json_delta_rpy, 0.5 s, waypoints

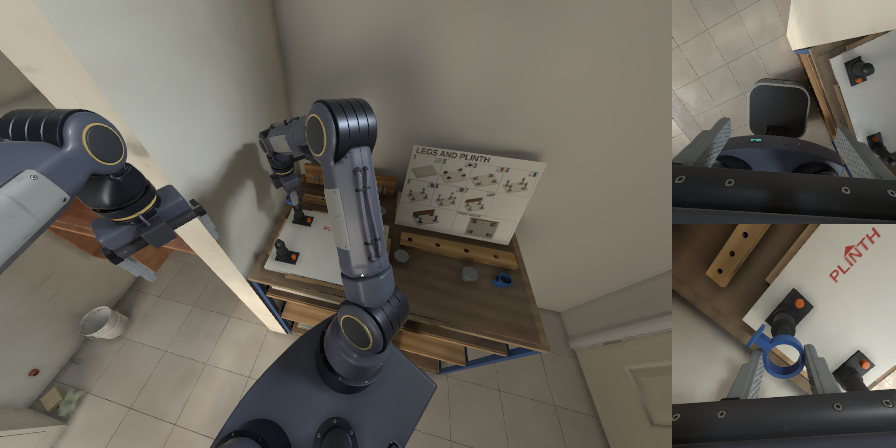R 518 -351 164, -1 -5 -100, -97 23 0, 41. L 377 -15 366, 0 0 -100, 0 -100 0, 110. Base. Head -46 52. Camera 25 -56 726, 42 -44 -79, -73 -69 0

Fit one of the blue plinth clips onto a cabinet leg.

{"right": {"position": {"x": -2.2, "y": -7.7, "z": -38.5}, "rotation": {"roll": -8.5, "pitch": 2.3, "yaw": 0.7}, "grip": 0.32}, "left": {"position": {"x": -0.2, "y": 0.0, "z": 0.0}, "rotation": {"roll": 0.0, "pitch": -0.1, "yaw": 0.0}}, "head": {"pan": 0.1, "tilt": 0.0}}
